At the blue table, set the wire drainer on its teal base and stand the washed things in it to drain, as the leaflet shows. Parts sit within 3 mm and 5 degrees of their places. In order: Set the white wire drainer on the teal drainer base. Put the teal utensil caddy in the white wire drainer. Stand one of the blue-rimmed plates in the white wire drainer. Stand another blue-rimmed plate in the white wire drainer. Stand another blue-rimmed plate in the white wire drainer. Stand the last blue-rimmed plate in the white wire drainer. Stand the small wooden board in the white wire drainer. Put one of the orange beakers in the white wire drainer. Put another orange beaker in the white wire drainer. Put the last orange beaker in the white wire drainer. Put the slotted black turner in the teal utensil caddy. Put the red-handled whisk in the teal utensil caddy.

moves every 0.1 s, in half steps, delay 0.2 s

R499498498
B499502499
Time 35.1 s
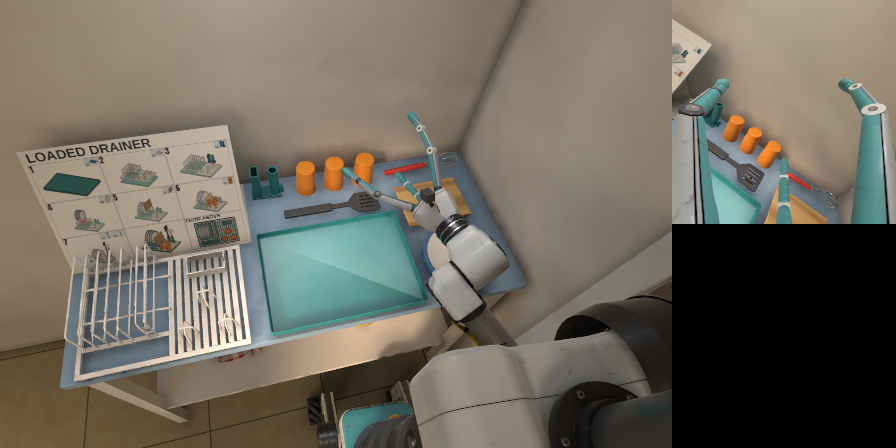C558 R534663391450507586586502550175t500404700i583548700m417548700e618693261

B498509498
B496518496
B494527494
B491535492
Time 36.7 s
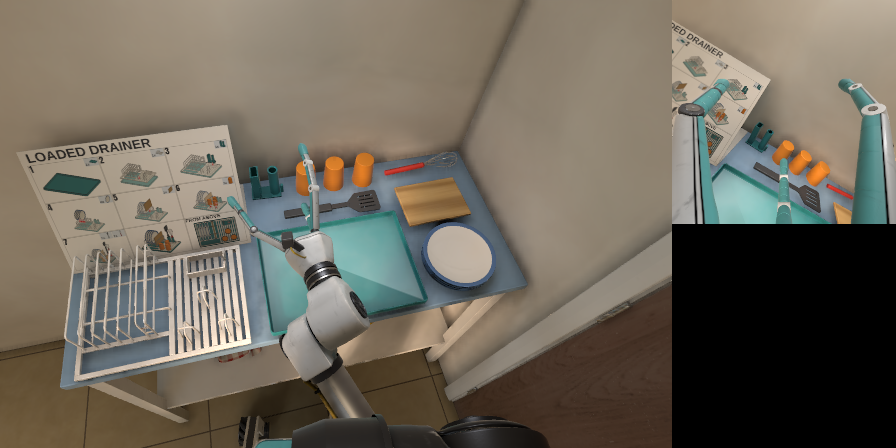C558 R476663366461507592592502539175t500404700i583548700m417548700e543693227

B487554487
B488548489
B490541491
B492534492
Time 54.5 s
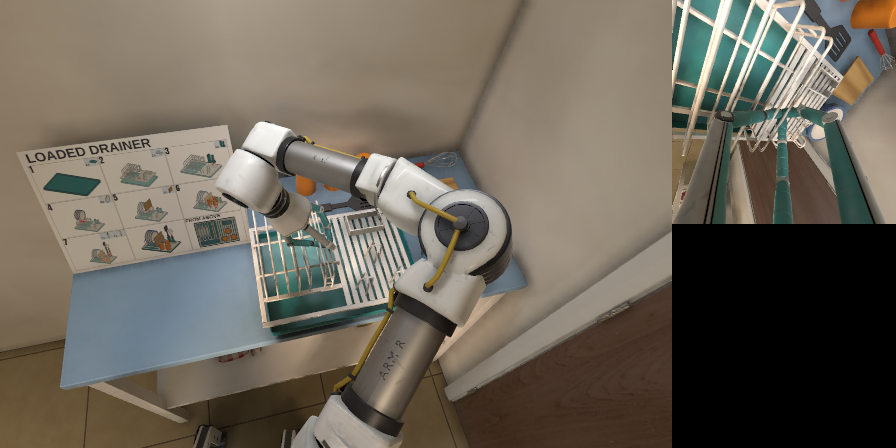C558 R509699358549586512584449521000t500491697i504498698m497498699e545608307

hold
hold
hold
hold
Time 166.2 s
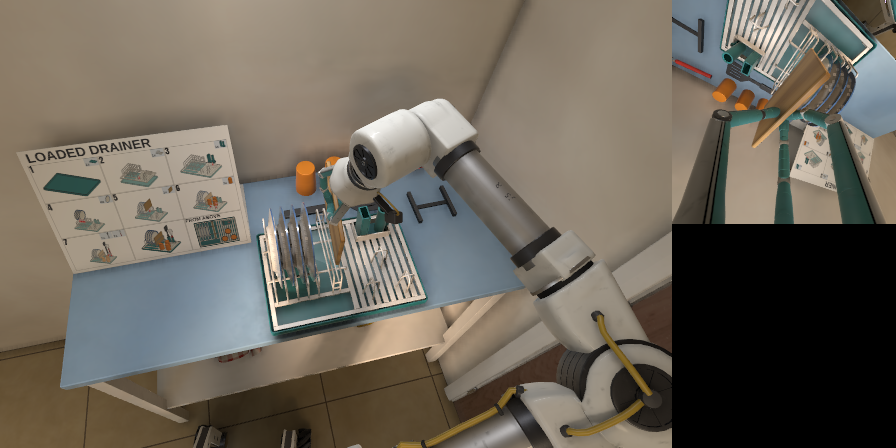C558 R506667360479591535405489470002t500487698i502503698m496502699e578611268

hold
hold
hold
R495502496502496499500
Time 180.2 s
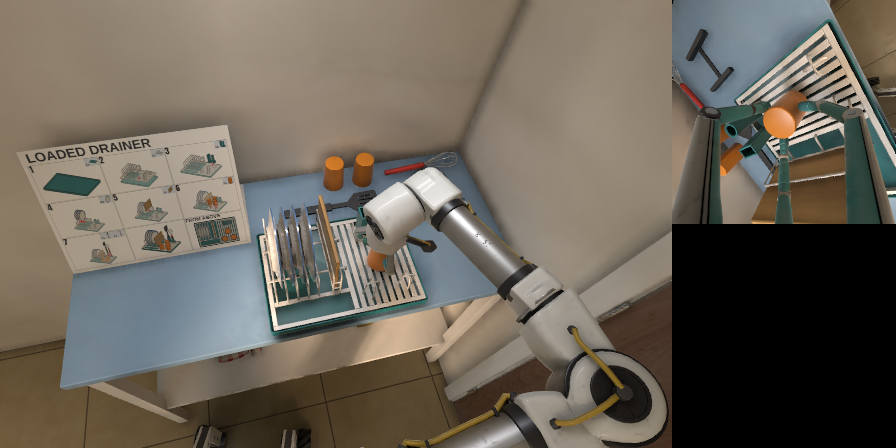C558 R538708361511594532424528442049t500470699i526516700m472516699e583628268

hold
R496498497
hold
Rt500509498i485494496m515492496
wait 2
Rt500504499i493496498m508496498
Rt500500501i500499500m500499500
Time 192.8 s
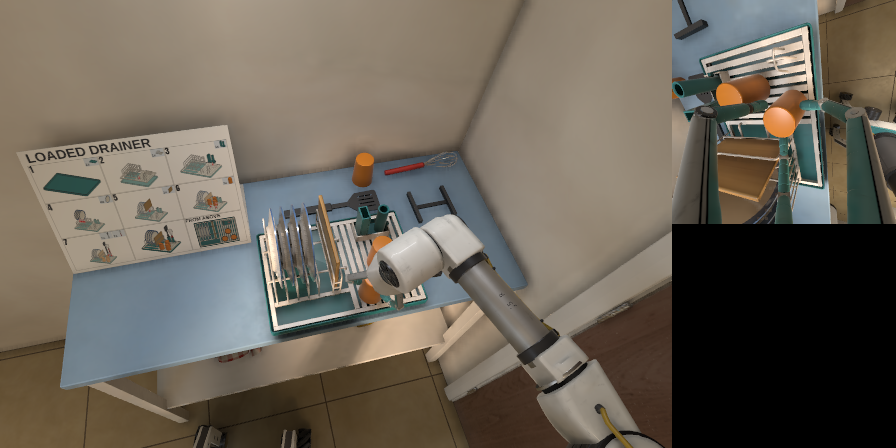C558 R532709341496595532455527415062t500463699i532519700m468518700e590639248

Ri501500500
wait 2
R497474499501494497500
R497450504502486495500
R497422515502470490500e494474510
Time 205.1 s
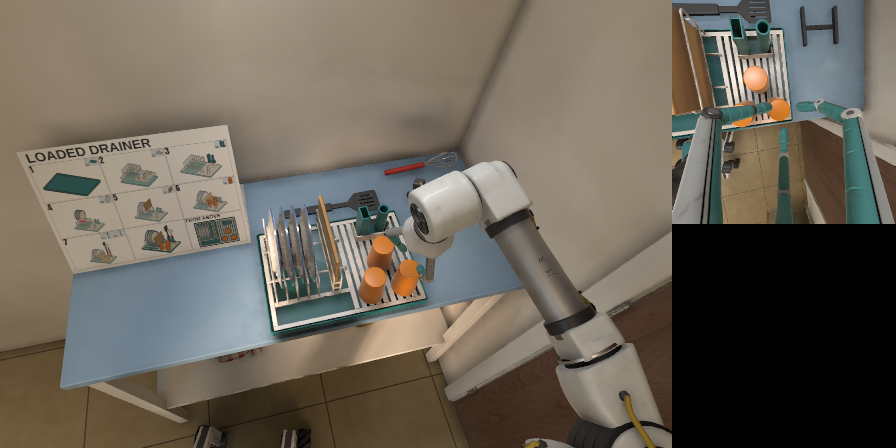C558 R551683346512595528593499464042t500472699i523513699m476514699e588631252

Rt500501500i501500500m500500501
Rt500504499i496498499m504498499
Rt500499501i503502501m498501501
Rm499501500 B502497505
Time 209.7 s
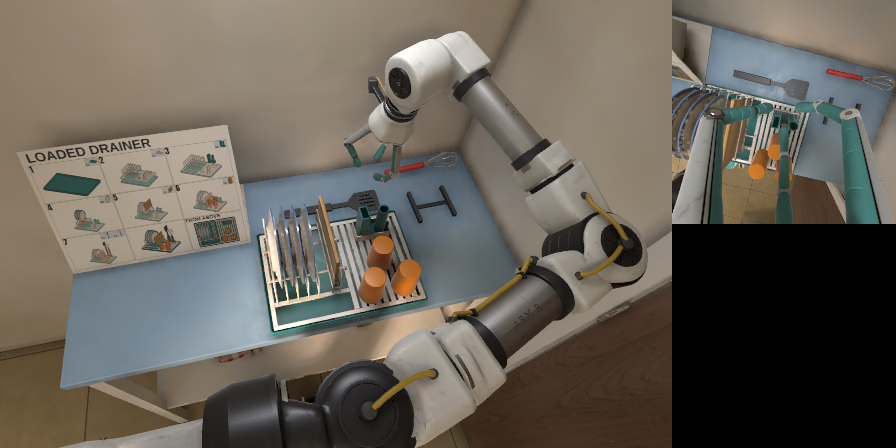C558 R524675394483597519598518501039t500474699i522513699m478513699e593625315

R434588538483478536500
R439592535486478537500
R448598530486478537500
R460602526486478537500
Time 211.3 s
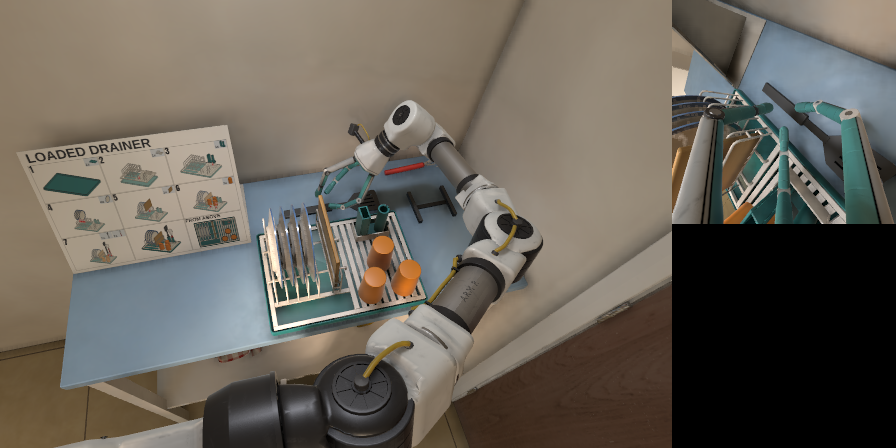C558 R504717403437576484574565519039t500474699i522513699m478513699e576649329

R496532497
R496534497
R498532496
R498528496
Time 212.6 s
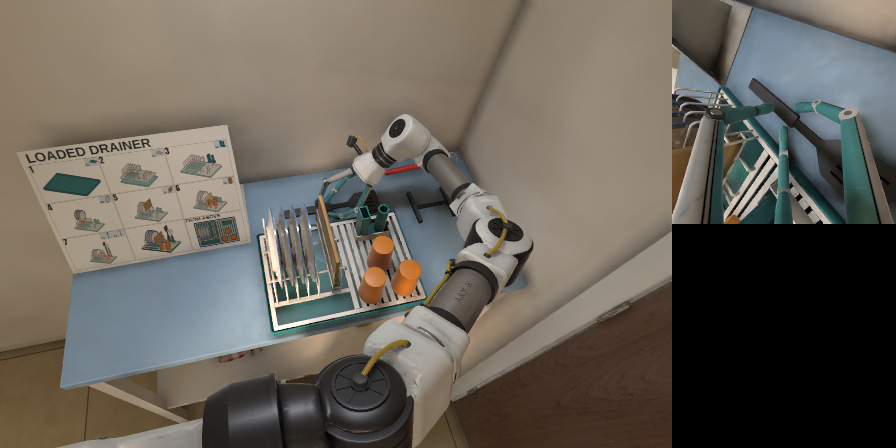C558 R504727403438577484575564518029t500480700i518510699m481510699e575653330

Rt500505497i489495496m511495496
Rt500512495i480490492m520490492
Rt500516494i475487490m525488490
Ri476490490m524490490
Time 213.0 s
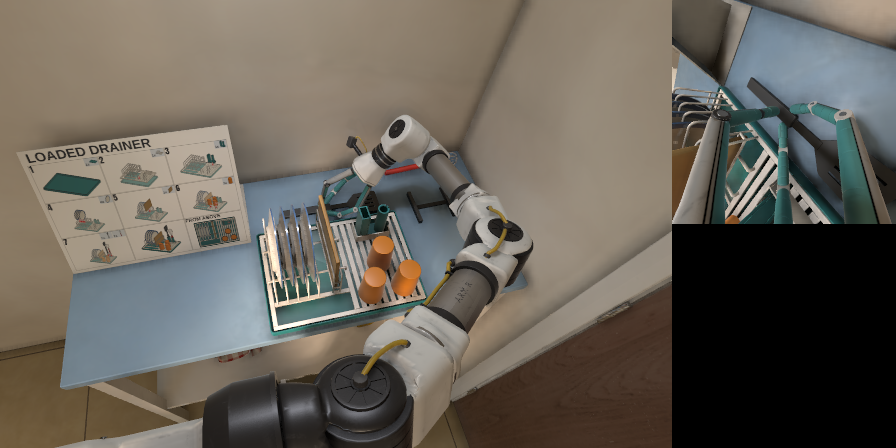C558 R504727403438577484575564518017t500490696i516506699m484505699e575653330

Rt500505498
Rt500502499i475493490m525493490
R499490498499502498500
R499478498495508498500
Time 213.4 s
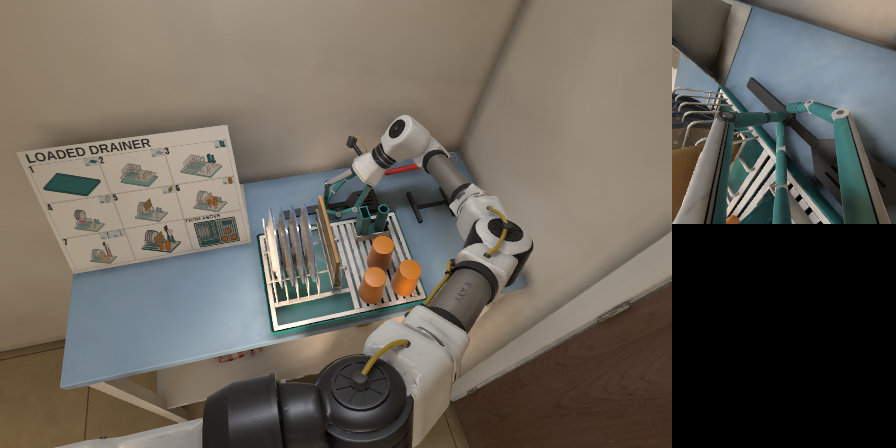C558 R504727403438577484575564518010t500497694i515502698m484502698e575653330

R499464498486516496500
R498450496476528493500i475494490m525494490
R496438497466538491500
R498432496456546490500t500502500
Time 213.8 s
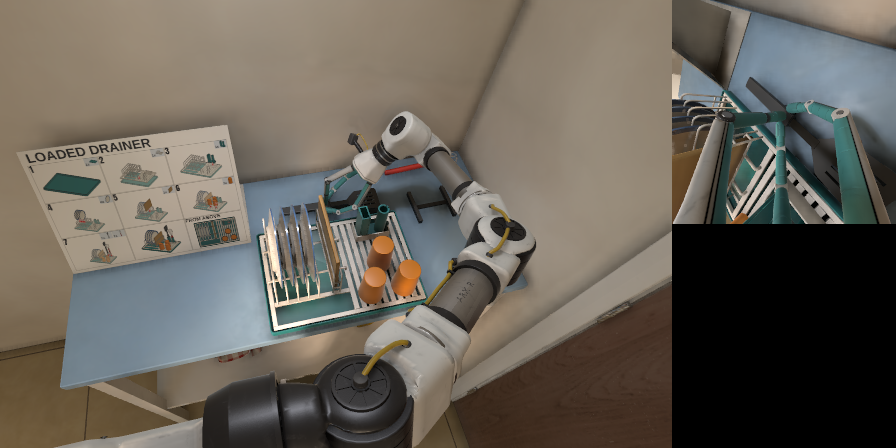C558 R504722403438577484577563508010t500497693i515502698m484502698e575651330

R499428498451550490500
R499426498450552488500i474494490
R501426497450554488500
R501426497449554486500i474495490m526495490
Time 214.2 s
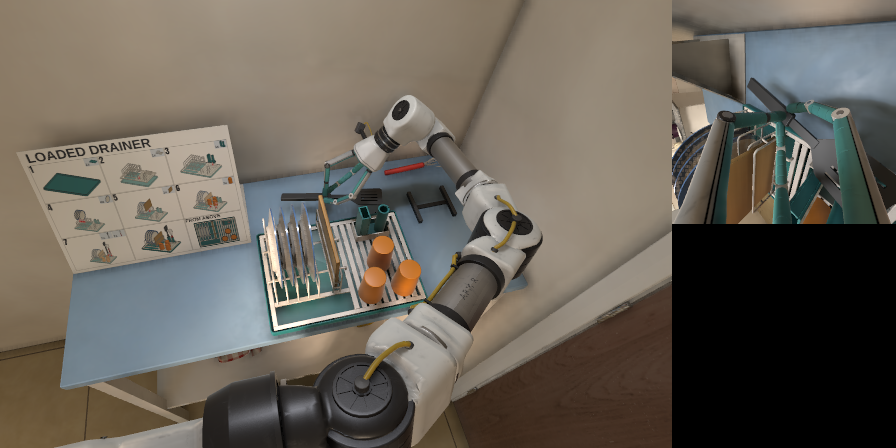C558 R504711403438576481578556470010t500497694i515502698m484502698e576646331

R502428495448554487500
R502428495449554489500
R503428494450554488500e503468505
R505426493450554488500
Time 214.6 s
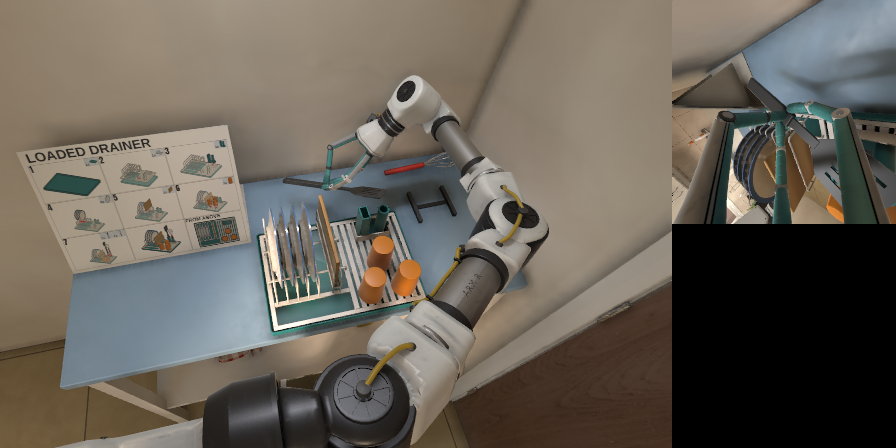C558 R504699402437575478565536433010t500497694i515503698m484503698e576641332

R507426492449554486500t500501500
R506428490448554487500
R510430488448554487500i473496490m526496490
R513430486450554488500
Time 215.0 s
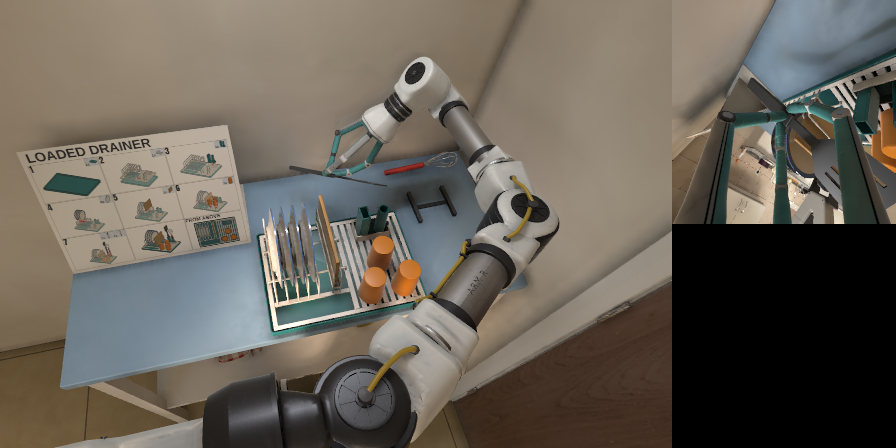C558 R505687401436573477542508409010t500497694i515503698m484503698e577636332

R517432482450554488500
R520432478450554488500i474496490
R525438475449554489500
R530442471449554489500
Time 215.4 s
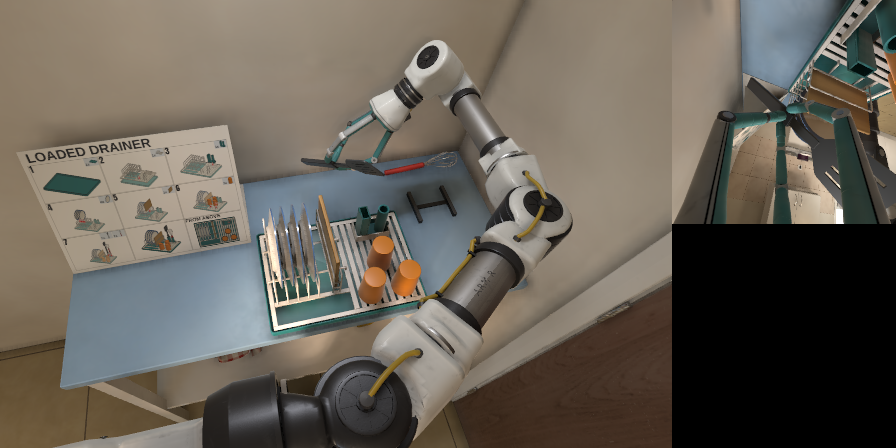C558 R508676399434571477511478403010t500497694i515503698m484503698e580632329

R535448468449554489500
R539452463448552487500m526497490
R542460459448552487500i473497490
R544466456448554487500
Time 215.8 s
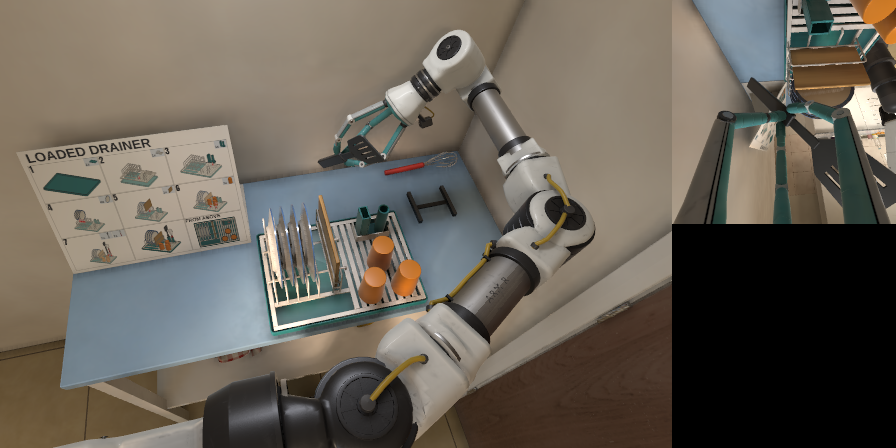C558 R514667394431569477479451415010t500497694i515503698m484503698e586629324

R550476453450554488500t500501500
R551486452450554488500t500499500i474497490
R548500454450552488500
R540518460453550489500
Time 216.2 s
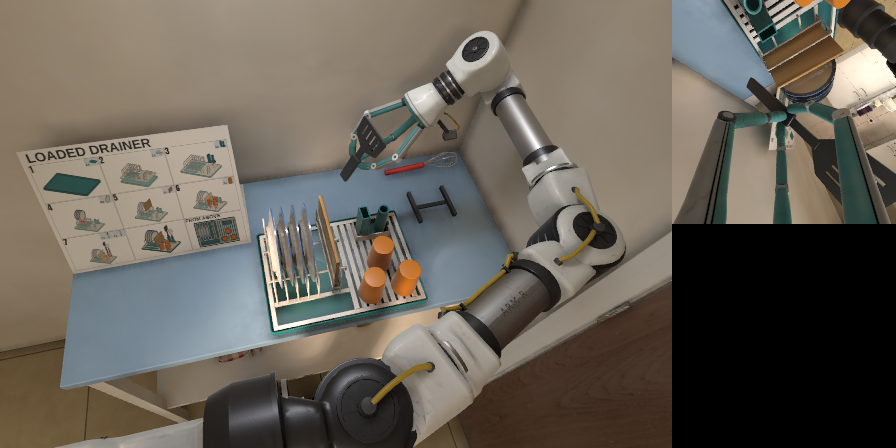C558 R522663388429568479452433443010t500497694i515503698m484503698e593627315

R530534471459544490500t500501500i472496489m527496490
R516544480466534491500
R508538489477524494500m528496490
R502522495
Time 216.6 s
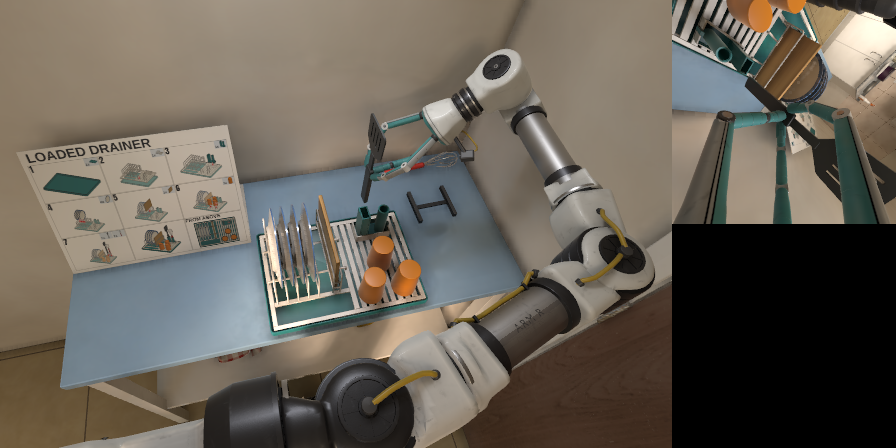C558 R528668383428567482437426476010t500497694i515503698m484503698e597627308

hold
hold
hold
R496498497
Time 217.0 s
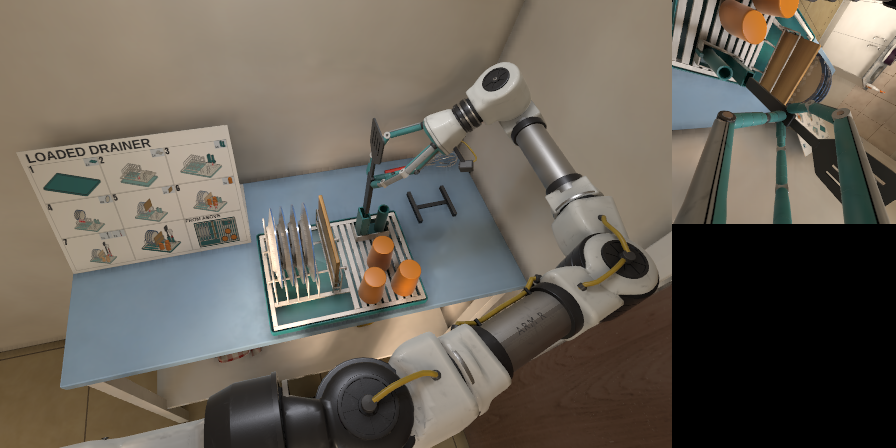C558 R528671382428567482435426484010t500497694i515503698m484503698e598628307

hold
Rt500500501
hold
Rm528497489
Ri473497490m527497490
Rt500499500i474498490m526498491
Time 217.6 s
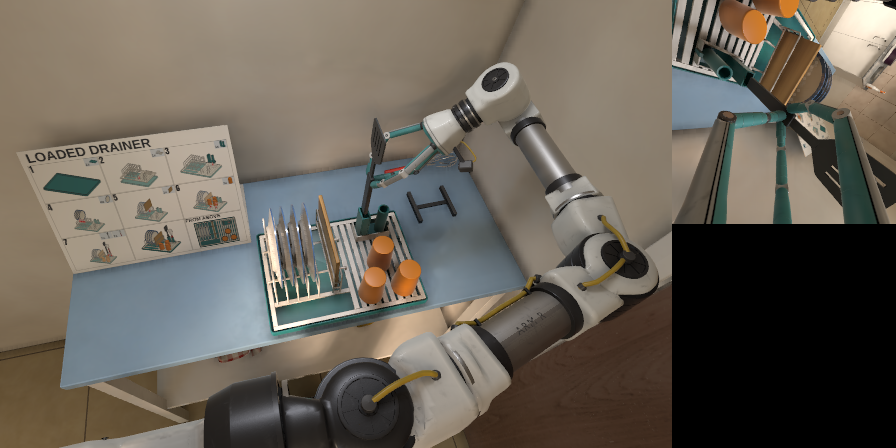C558 R528671382428567482435426484010t500497695i515503698m484503698e598628307

Rt500498501i475498491m525498492
R501498497t500497501m524498492
Rt500499500i473497490m526497490
R503500496
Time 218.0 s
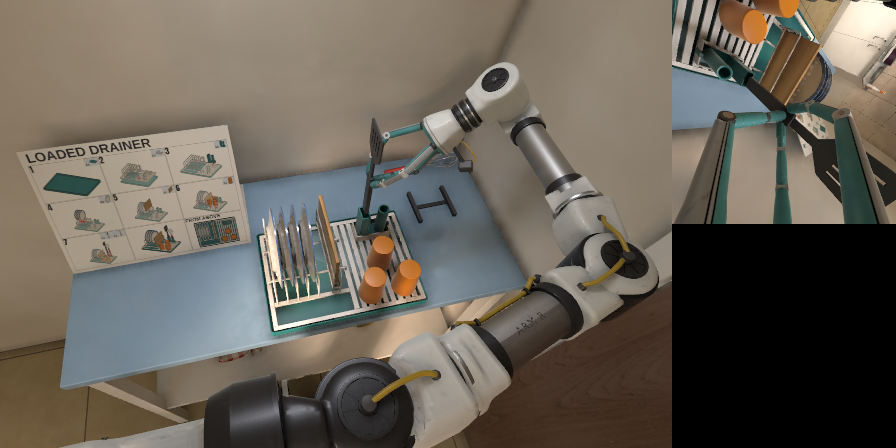C558 R528671382428567482435426484011t500496695i515504698m484504698e598628307

R503502496t500502499
R502506495500502500500t500502499i472496489m528496490
R500512496
R498516496i471496489
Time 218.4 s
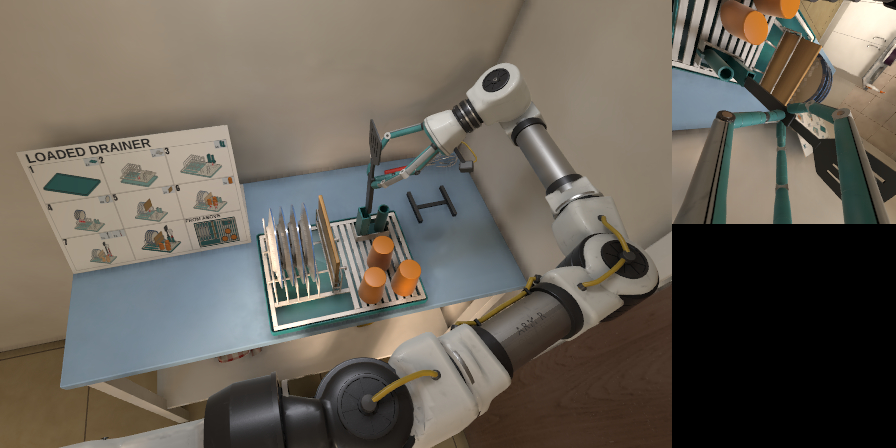C558 R529672382428567482435426484012t500495695i515504698m484504698e598628307

R498516496i472496489
R498514496m527496490
R498512496499500498500t500504499i476490491m523491491
Rt500504498
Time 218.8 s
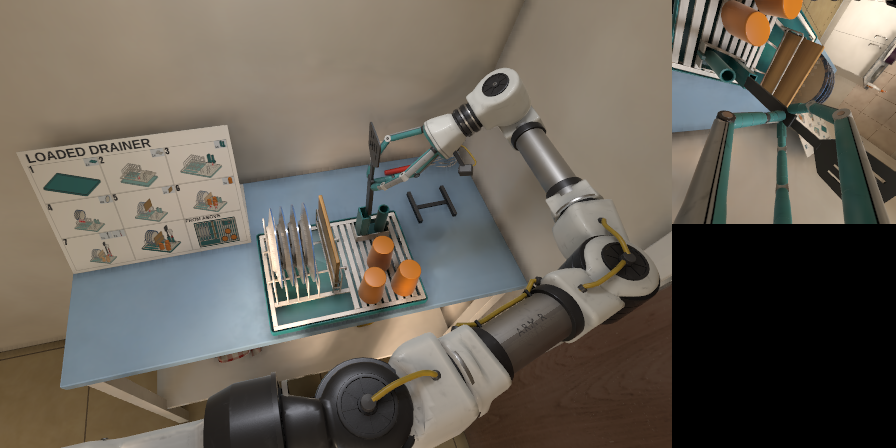C558 R529673382428567483435425484011t500497694i515505698m485505698e598628306

R499508498
Rt500501499
Ri476490490m524490490
hold
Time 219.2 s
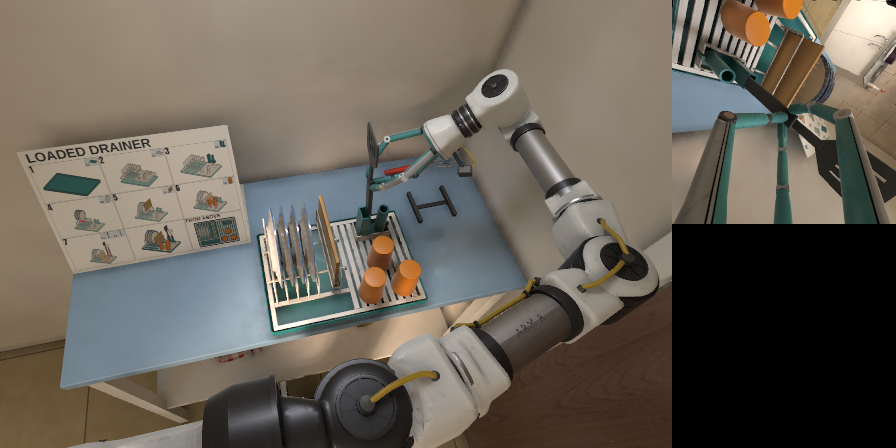C558 R529674382427567482435425484009t500500692i515505698m484506698e598628306

hold
R498502496t500500501
R498496496m524491491
R498490496
R498486496t500501499i475492490
Rt500502499i475493491
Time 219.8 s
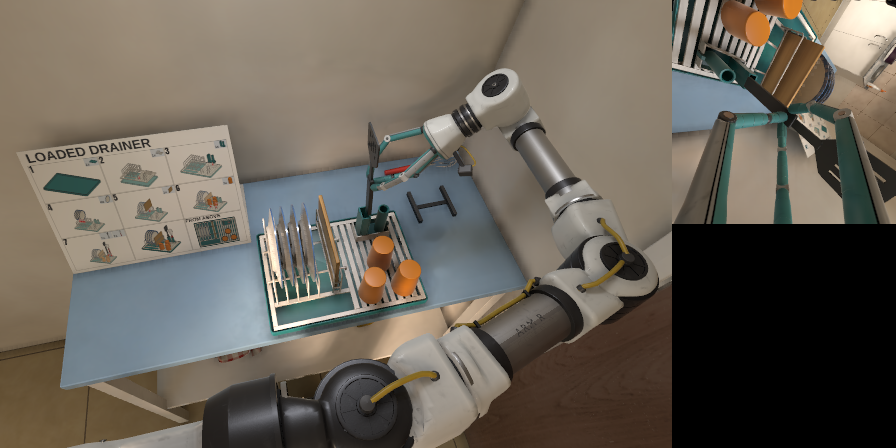C558 R529673382428567482435426484010t500499693i516504698m484505698e598628306

R498490496i476494491m524494491
Rm524495492
hold
Rt500503499
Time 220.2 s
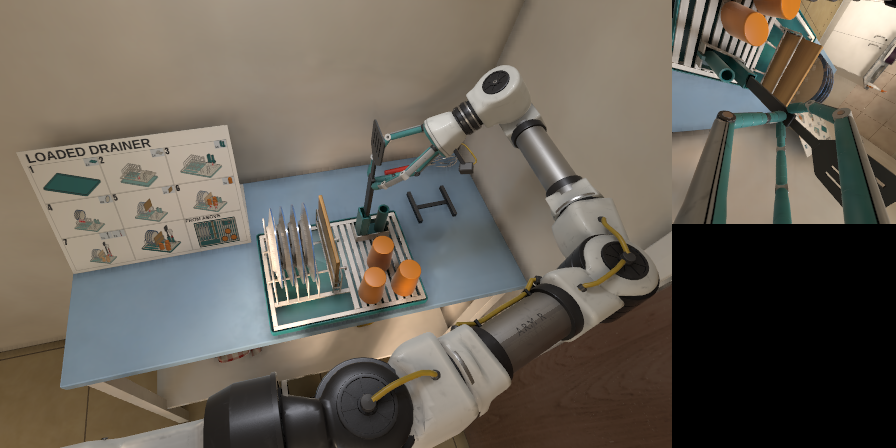C558 R529672382428567482435426485010t500498694i515503698m484503698e598628306

Ri476495491m524495491
hold
hold
R496496497m524496491
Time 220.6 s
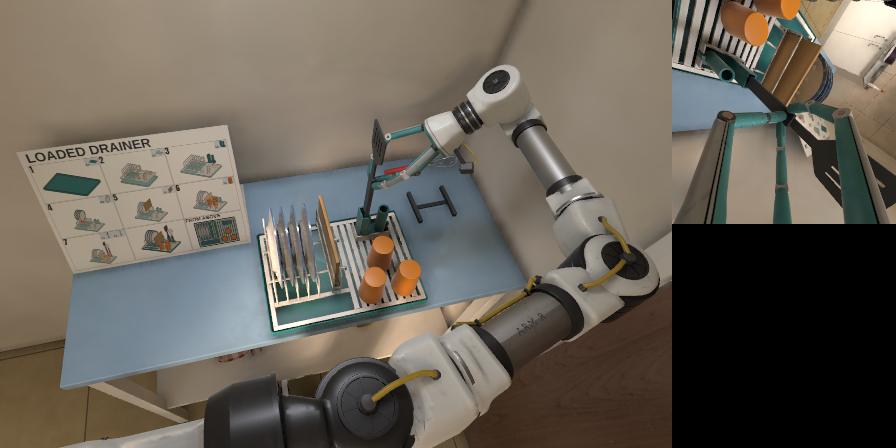C558 R529672382428567482435426485010t500498694i515503698m484503698e598628306

R494496497
R492496498
R492498498i475495491
hold
R496502497m525496491
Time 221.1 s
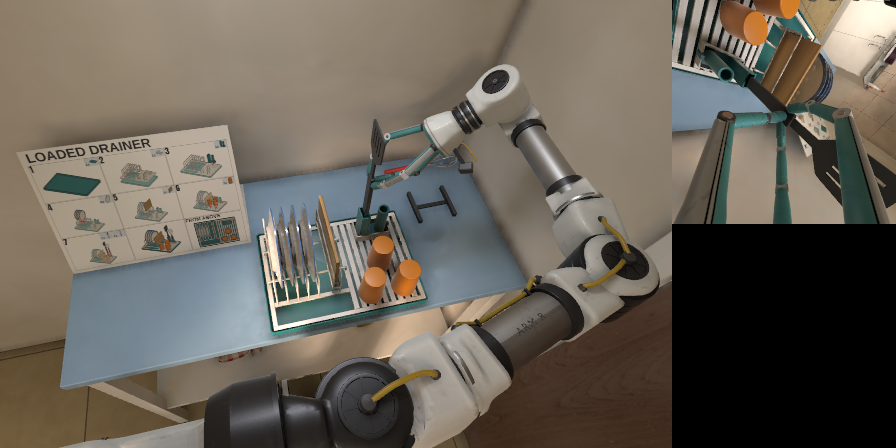C558 R528672382428567482435426484010t500498694i515503698m484503698e598628307

R498506496i475496491
R498510496
R498512496
R498512496
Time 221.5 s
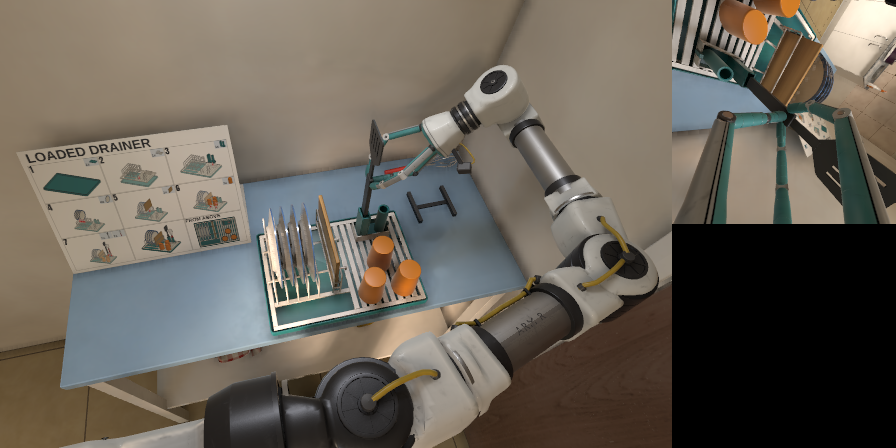C558 R528673382428567482435426484010t500498693i515503698m484504698e598628307

R498508496
hold
hold
hold
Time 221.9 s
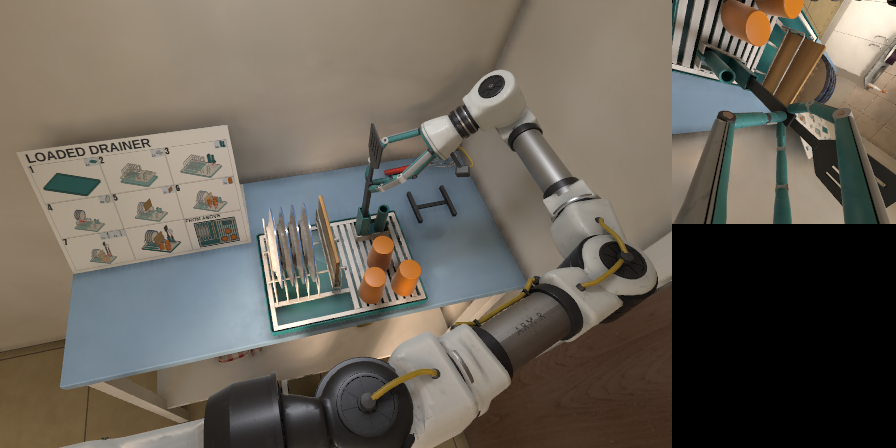C558 R528675382428567482435426484010t500498693i515504698m484504698e598629307

hold
R500506496
R500518496501498502500
R502530495
R500540496e498504505
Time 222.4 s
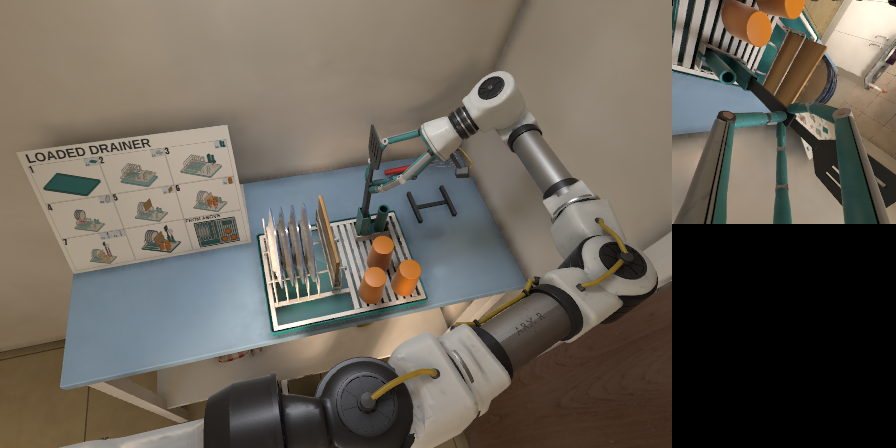C558 R528676382428567482435426484010t500498693i515504698m484504698e598629306

R500550496501500502500
R501556497501500502500
R501560497500500504500i474496491
R502558499m526496491
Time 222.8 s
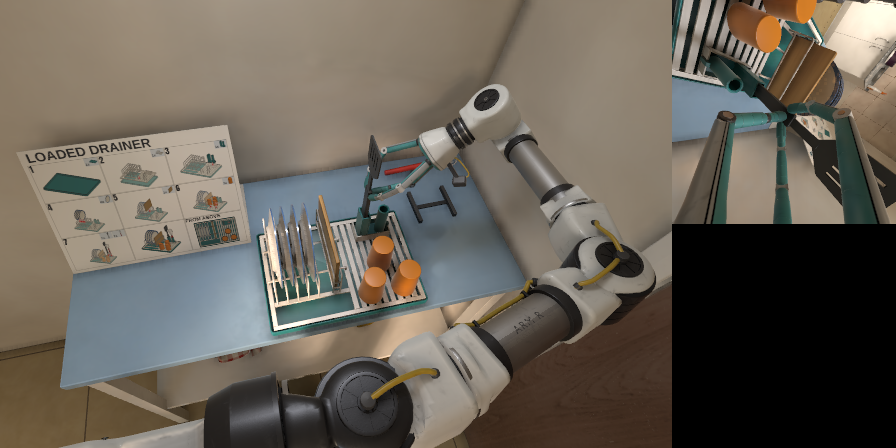C558 R529684382427566482436425484010t500498693i515504698m484504698e598630306

R501550497
R501538497
R500524496
R498514496
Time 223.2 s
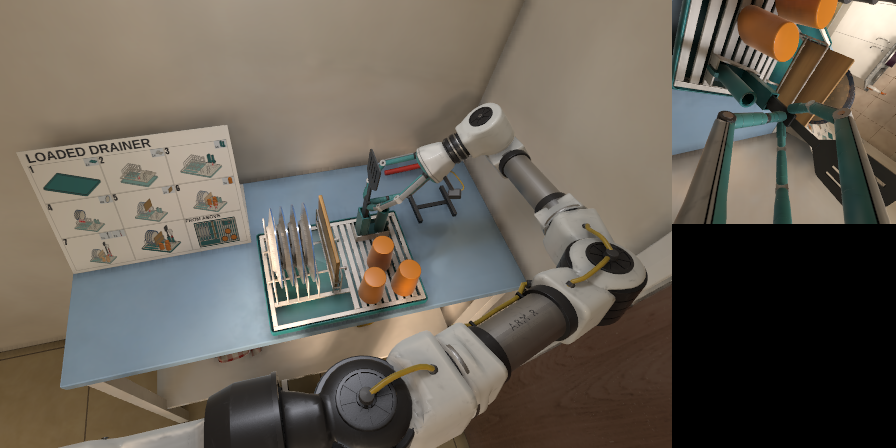C558 R529693382426565481437424484010t500498693i515504698m484504698e597632307

R498506496
Rt500502499
hold
hold
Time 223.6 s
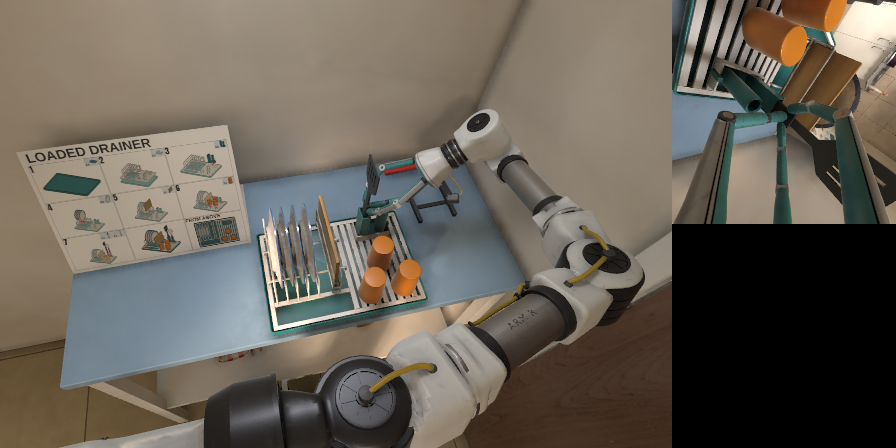C558 R529696382426565482437424484010t500499693i515504698m484504698e597633307

hold
hold
Rt500501500
hold
Rm527496490
Ri473496490
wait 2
R497494499
R497492499
R497492499499500503500
hold
R499496498
R499498498
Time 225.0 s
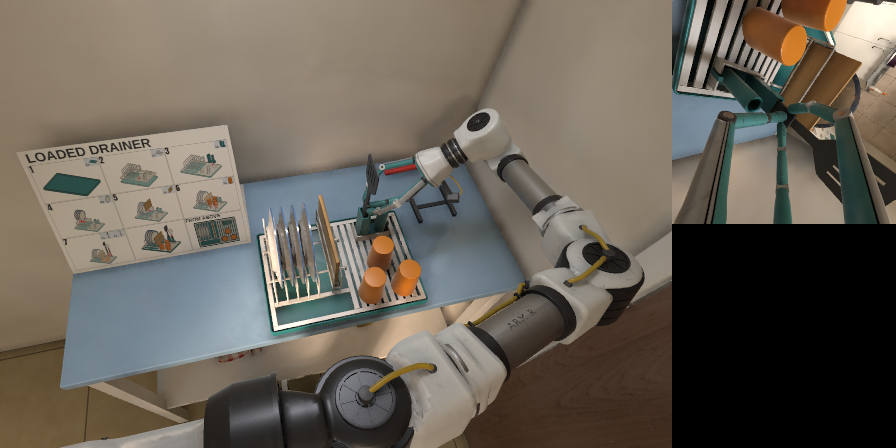C558 R529695382426564481438423484010t500499693i515504698m485504698e597633308

R497500499
R496500497
hold
R498498496t500501500
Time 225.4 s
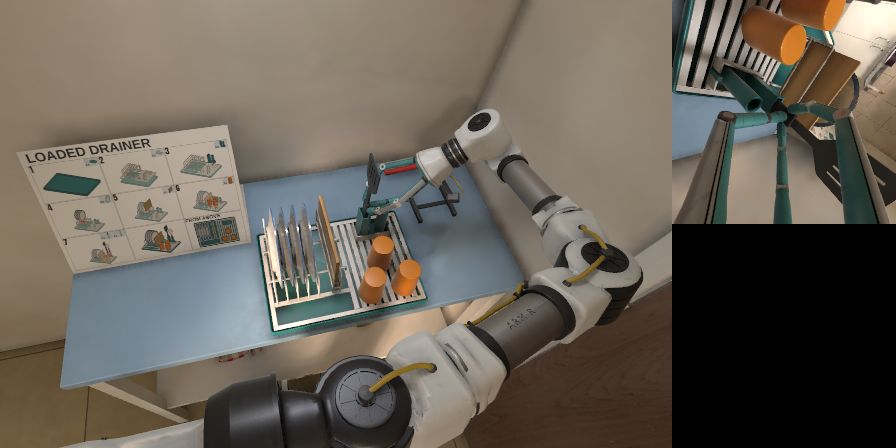C558 R529695382425564481438423484010t500499693i515504698m485504698e597633308

hold
hold
hold
R501498497t500500499i486498496m514498496
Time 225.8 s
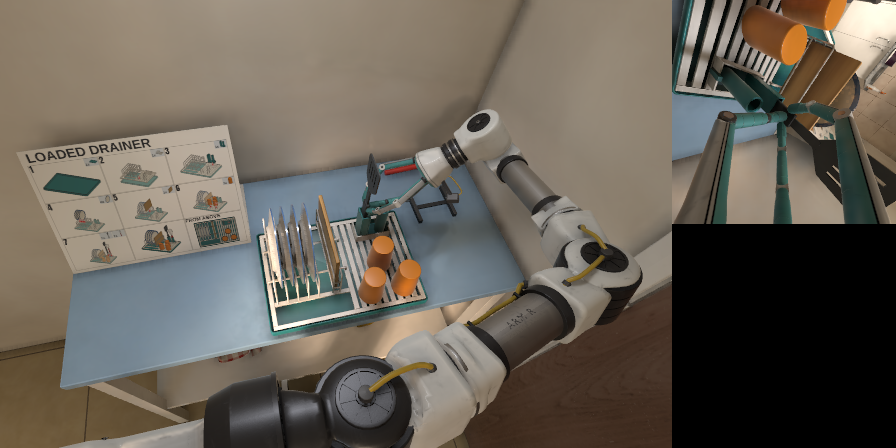C558 R529696382425564481438423484010t500499694i515504698m485504698e597633308

Rt500500499i500500501m500500501
Rt500499500i501501500m499501500
Rt500498501i501501500m499501500
Rt500497501i501501499m499501499
Rt500497501i502501500m498501500
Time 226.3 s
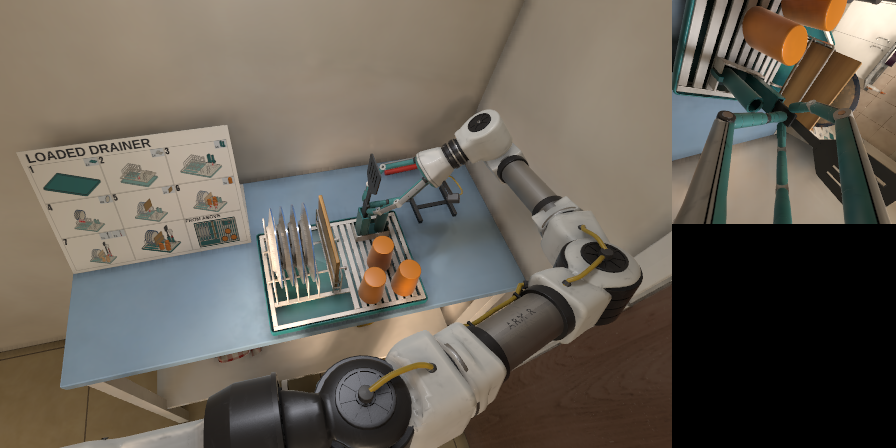C558 R529696382425564481438423484014t500498693i518505699m482505699e597633308

Rt500487503i505505500m495505500
Rt500484504i504506501m496506501
Rt500486504i502505501m499505501
Rt500492503i499502501
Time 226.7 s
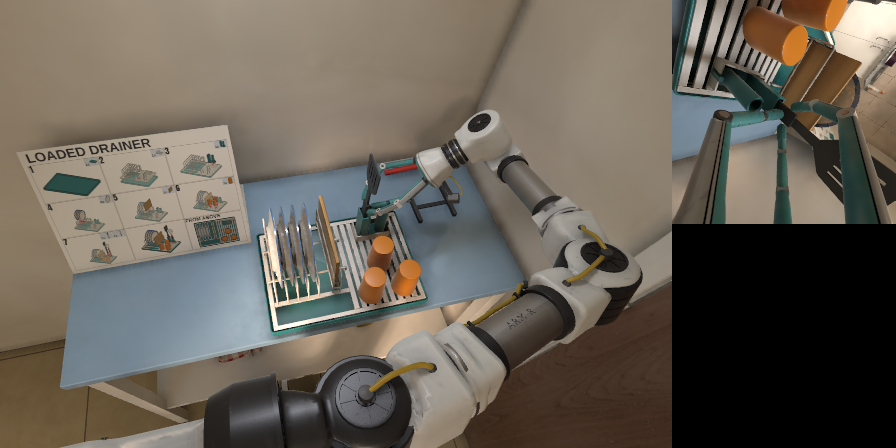C558 R529696382425564481438423484029t500485697i522510699m478510699e597633308

hold
Rt500498500
Rt500498500
Rt500499500
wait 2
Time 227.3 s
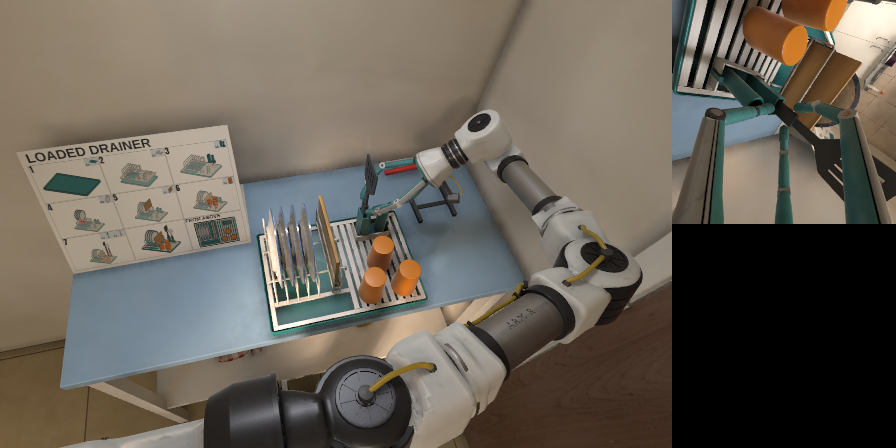C558 R529696382425564481438423484035t500476699i521512700m479512699e597633308

R506482499505494497500
R515466503512486493500
R524450512523474488500
R532448521532464483500t500499500i501501500m499501500
R540452537541454478500
R547464554547448473500
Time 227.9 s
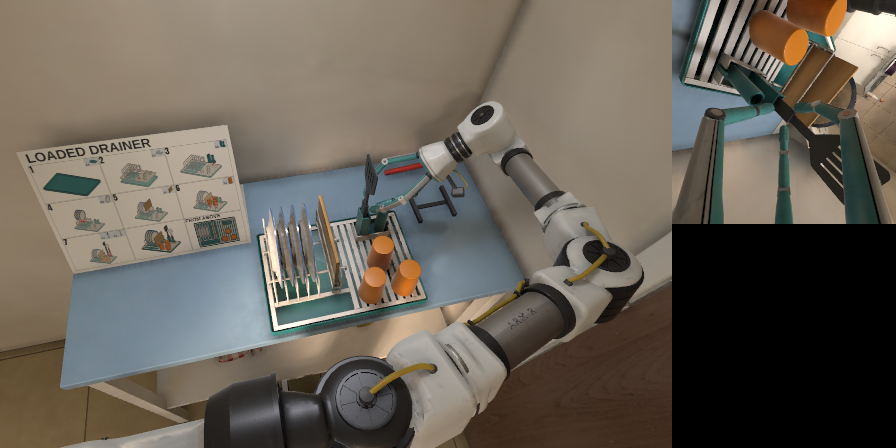C558 R533691384430568480437427472035t500476699i521512700m479512699e596631310

R551478566550444471500
R549492574554440469500e464476551
R548504576554438469500
R548512576555438468500
